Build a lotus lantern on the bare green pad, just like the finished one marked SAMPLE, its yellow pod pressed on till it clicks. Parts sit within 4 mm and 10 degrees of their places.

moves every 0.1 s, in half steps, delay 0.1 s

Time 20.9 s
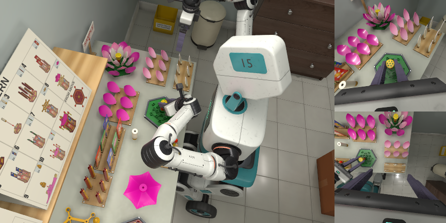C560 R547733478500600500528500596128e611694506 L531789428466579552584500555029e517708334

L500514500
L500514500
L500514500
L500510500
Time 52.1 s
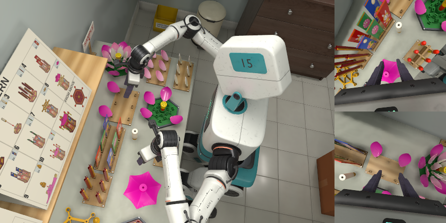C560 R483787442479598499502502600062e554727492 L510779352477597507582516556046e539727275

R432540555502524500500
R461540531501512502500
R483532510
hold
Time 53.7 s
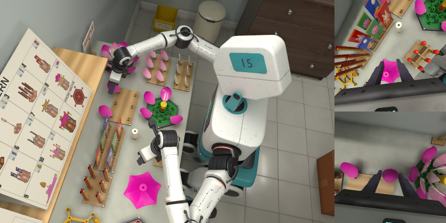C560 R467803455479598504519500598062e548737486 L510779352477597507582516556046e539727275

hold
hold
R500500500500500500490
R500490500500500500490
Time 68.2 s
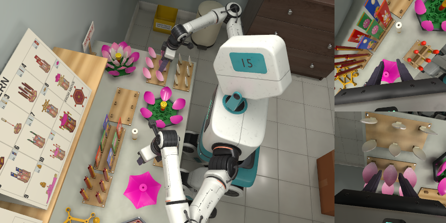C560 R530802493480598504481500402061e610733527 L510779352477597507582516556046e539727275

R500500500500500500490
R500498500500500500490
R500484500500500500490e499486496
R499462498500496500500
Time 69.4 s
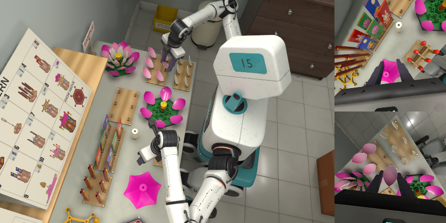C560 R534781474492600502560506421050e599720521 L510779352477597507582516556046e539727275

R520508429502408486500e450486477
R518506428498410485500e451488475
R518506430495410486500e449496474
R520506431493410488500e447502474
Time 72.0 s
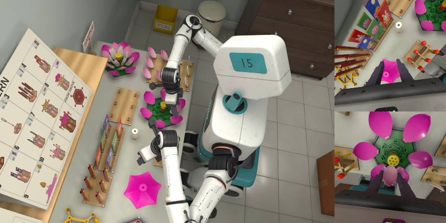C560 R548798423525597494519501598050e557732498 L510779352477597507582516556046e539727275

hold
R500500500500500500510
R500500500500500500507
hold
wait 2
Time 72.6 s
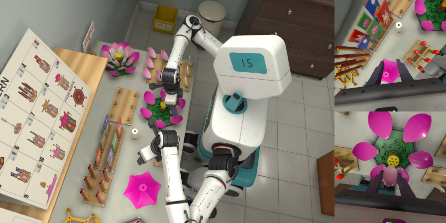C560 R548799423525597494519501598058e557732498 L510779352477597507582516556046e539727275

hold
R500488500
R500466500
R499438504500500500504e511466499
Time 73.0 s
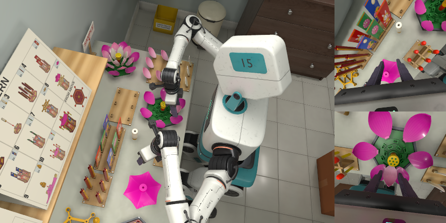C560 R548798423525597494519501598057e557731498 L510779352477597507582516556046e539727275

R498414508e515454498
R486418530501500504500
R469444564502500509500
R457474594503500511500
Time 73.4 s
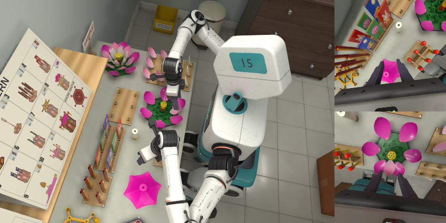C560 R547782426523597494519501598060e561723499 L510779352477597507582516556046e539727275

R449496611505500514500
R445510616504500516500e554518553
R445516618504500516500e555520549
R445516618506500516500e551522542
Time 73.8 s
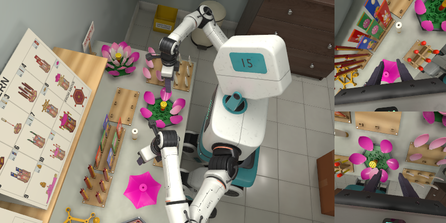C560 R536779449513599496519501598061e572726510 L510779352477597507582516556046e539727275

R445516618506500516500e548524537
R445518618506500516500e545524532
R444520620506500518500e543522527
R446528612504500516500
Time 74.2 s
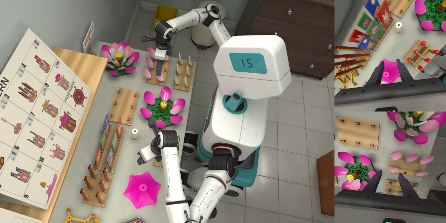C560 R524782474502600499519501598061e583731519 L510779352477597507582516556046e539727275

R452544597505500514500
R464554569504500509500
R481550534503500505500
R491534510
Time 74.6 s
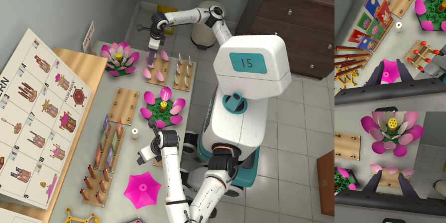C560 R515791495493600500519501598061e588737522 L510779352477597507582516556046e539727275

hold
R498504500
hold
hold
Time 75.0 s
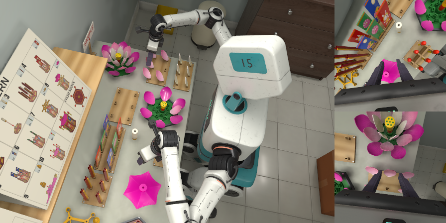C560 R514795496492600501519500598061e588738523 L510779352477597507582516556046e539727275

R500510498
R500520498
R498526500
R498526501
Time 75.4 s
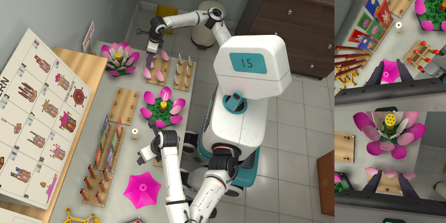C560 R514798496492600501519500598061e588739523 L510779352477597507582516556046e539727275

R498520501
R500512500500500502460
R500504500500500502460
R500500500500500500460
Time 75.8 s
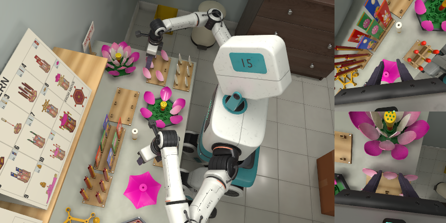C560 R513802496491600501519500598061e589741523 L510779352477597507582516556046e539727275

R498500500500500500460
R499500498500500500490
R499500498500500500490
R499498498500500500490
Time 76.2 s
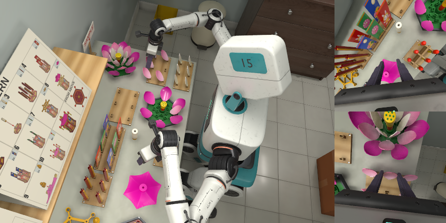C560 R513802496492600502519500598050e589741523 L510779352477597507582516556046e539727275

R498484500
R499464498
R498434493498504501500
R500412485500510500500e488460489
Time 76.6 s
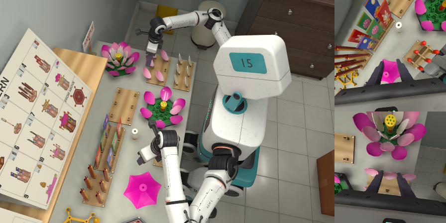C560 R513796496491600501519500598050e588740523 L510779352477597507582516556046e539727275

R506404462502522499500e480454482
R513412439502534499500e473452477
R519436416500546498500e470456474
R526460399500556500500
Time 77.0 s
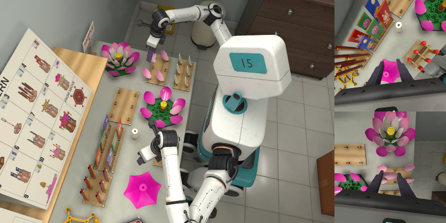C560 R515777486492600504539499592050e584731519 L510779352477597507582516556046e539727275

R528482390502560500500
R529496386502562500500
R529506386501564502500e455464451
R530514390501562504500e456464447
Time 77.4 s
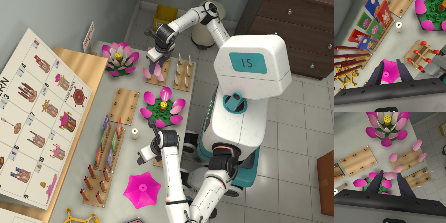C560 R521773462494599510576498565050e575723511 L510779352477597507582516556046e539727275

R526532406499552504500e457482452
R519552426500542502500e462496461
R511574457498524501500
R504584483498508501500
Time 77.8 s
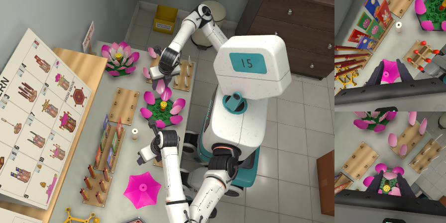C560 R526782443496599514594499534050e566718500 L510779352477597507582516556046e539727275

R501570496
R500546500
R500522500
hold
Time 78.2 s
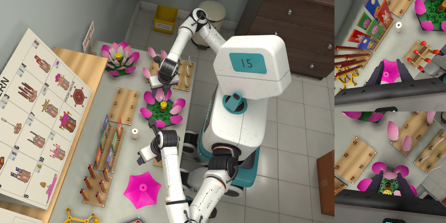C560 R526795442495599513594500533050e563724501 L510779352477597507582516556046e539727275

hold
hold
R498500501502500499500
R498502501503500497500
R500508500
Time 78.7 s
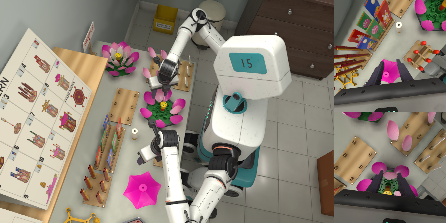C560 R526795442496599514594499533050e562724500 L510779352477597507582516556046e539727275

R500512500
R500516500
R500516500
R500510500
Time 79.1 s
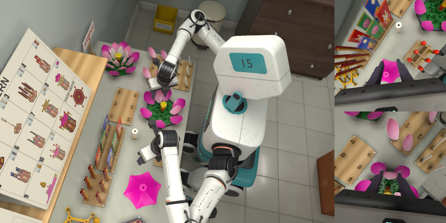C560 R526798442497599514594498533050e561725500 L510779352477597507582516556046e539727275

R500504500500498500500
R500500500
hold
R500498500500500500510
R500500500500500500507
hold
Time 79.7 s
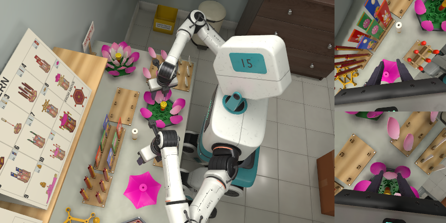C560 R526799442497599514594498534050e561726500 L510779352477597507582516556046e539727275

hold
R500496500
R500480500
R500460502500500500504
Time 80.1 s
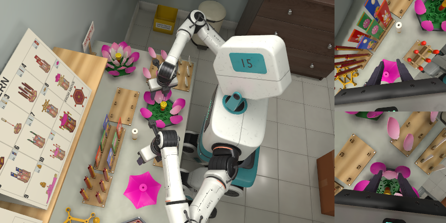C560 R526799442497599514594498534057e561726500 L510779352477597507582516556046e539727275

R501442504500498500500
R499434510500490500500e518468503
R502452532500472500500
R505478553498452501500
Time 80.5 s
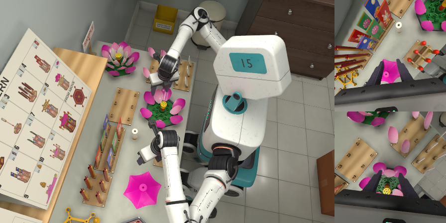C560 R526787443496599514593499537061e564721500 L510779352477597507582516556046e539727275

R508502574499436504500
R509514585501424504500
R509518587503420505500
R507520584505422505500e590540558
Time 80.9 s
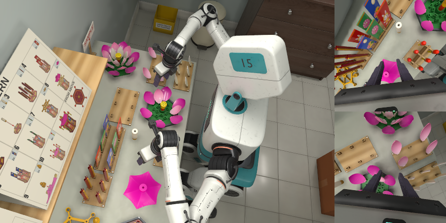C560 R527786458488599509567501575061e577727514 L510779352477597507582516556046e539727275

R504524571505434505500
R503528554505450505500
R498532531505472503500
R495530511
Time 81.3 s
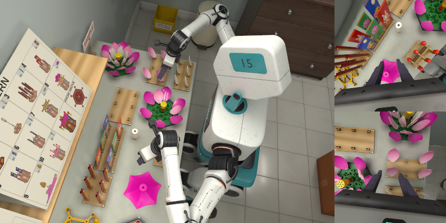C560 R529791474480598503523501597061e595735524 L510779352477597507582516556046e539727275

R496518501
R498506500500500500500
hold
hold
